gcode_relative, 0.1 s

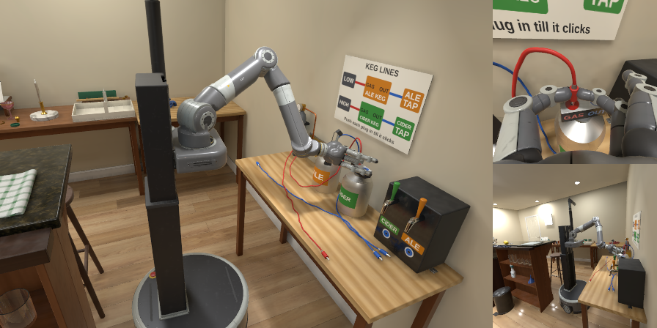R 761 -117 1027, 96 -20 -20, -20 -98 2, 7, tips 0 -18 157, 30 93 177, 0 13 160, -30 94 177. Base. Camera -102 -1112 1610, 28 84 -47, 95 -30 4

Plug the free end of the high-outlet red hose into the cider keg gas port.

G91 G1 X-0.4 Y-0.5 Z-0.7 A0.0 B0.0 C0.0 S0.0
M100 (thumb) 0.0 -3.1 2.0
M100 (middle) 0.0 5.0 4.0
